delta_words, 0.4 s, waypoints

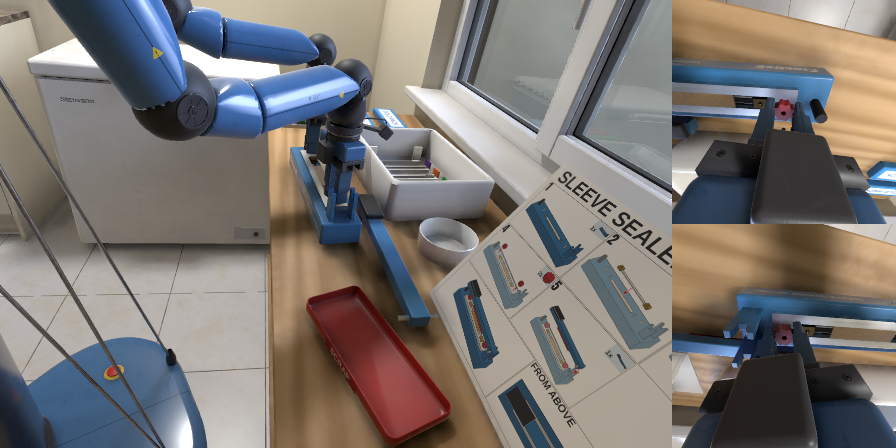R 44 391 715, 0 100 0, -50 0 86, 26. L -17 391 951, 0 100 0, -14 0 99, 27. Base. Camera 1255, 6 54 84, 99 -11 0

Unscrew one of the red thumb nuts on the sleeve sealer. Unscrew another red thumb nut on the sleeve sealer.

R right 0 tipaway 0 open 15 L away 1 tipaway 0 open 15 B500500500
